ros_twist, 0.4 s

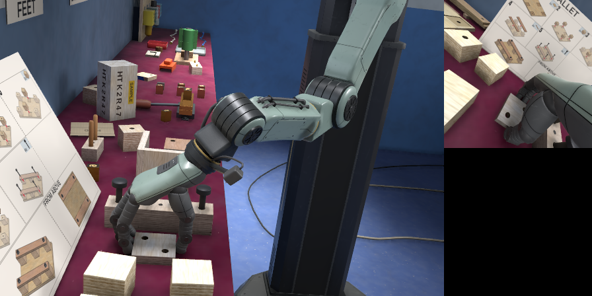R 541 -501 20, 0 0 -100, 4 -100 0, 71, tips 20 10 149, 27 99 150, 5 100 150, -17 98 145. Base. Camera 1261 -464 478, -93 8 -35, 4 99 11

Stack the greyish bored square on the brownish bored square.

twist: {linear: {x: 0.000, y: 0.000, z: 0.020}, angular: {x: 0.00, y: 0.00, z: 0.00}}
gripper: {position: 0.053}
thumb: {thumb_x: 0.002, thumb_y: 0.041, thumb_z: -0.005}
index: {index_x: 0.000, index_y: -0.027, index_z: -0.003}
middle: {middle_x: 0.000, middle_y: -0.018, middle_z: -0.002}
ring: {ring_x: 0.000, ring_y: 0.000, ring_z: 0.000}
cmd_vel: {linear: {x: 0.000, y: 0.000}, angular: {z: 0.000}}
